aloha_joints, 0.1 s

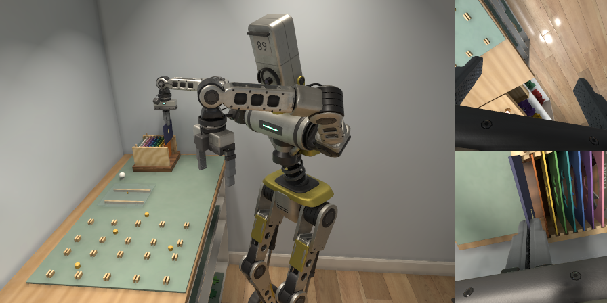R joints 76 113 -75 65 -82 94 -91, 148 -716 240, 5 5 -100, 70 -71 0, 2. L joints 135 26 -122 67 -51 98 -147, 500 197 431, 0 0 -100, 0 100 0, 110. Torso joints 445. Base. Camera 969 873 860, -55 -73 -41, -79 62 -4
[2.353, 0.451, -2.126, 1.167, -0.883, 1.716, -2.573, 1.00, 1.327, 1.970, -1.312, 1.135, -1.424, 1.644, -1.597, 0.02, 0.445, 0.000, 0.000, 0.000]

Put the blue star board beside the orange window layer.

[2.353, 0.451, -2.126, 1.167, -0.883, 1.716, -2.572, 1.00, 1.329, 1.968, -1.327, 1.125, -1.419, 1.632, -1.607, 0.00, 0.445, 0.000, 0.000, 0.000]
